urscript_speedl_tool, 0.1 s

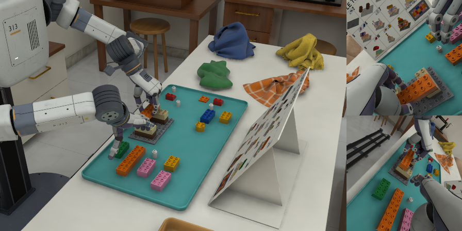R -123 712 973, -1 100 -1, 41 1 91, 96, tips 15 -35 107, 21 128 108, 4 129 109, -13 130 105, -31 124 84. L -71 727 1185, 0 100 2, -91 -1 41, 15, tips 16 -25 124, 15 -65 125, 7 -45 62, -10 -43 56, -22 -41 51. Camera 800, 1 53 85, 100 -2 0

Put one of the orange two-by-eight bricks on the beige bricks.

speedl(in_tool([0.000, 0.000, 0.000, 0.00, 0.00, 0.00]), a=5) # right
rq_move(0) # right
set_thumb([0.000, 0.000, 0.000]) # right
set_index([0.000, 0.000, 0.000]) # right
set_middle([0.000, 0.000, 0.000]) # right
set_ring([0.000, 0.000, 0.000]) # right
set_little([0.000, 0.000, 0.000]) # right
speedl(in_tool([0.001, 0.003, 0.012, 0.00, 0.00, 0.00]), a=5) # left
rq_move(255) # left
set_thumb([0.000, 0.000, 0.000]) # left
set_index([0.000, 0.000, 0.000]) # left
set_middle([0.000, 0.000, 0.000]) # left
set_ring([0.000, 0.000, 0.000]) # left
set_little([0.000, 0.000, 0.000]) # left
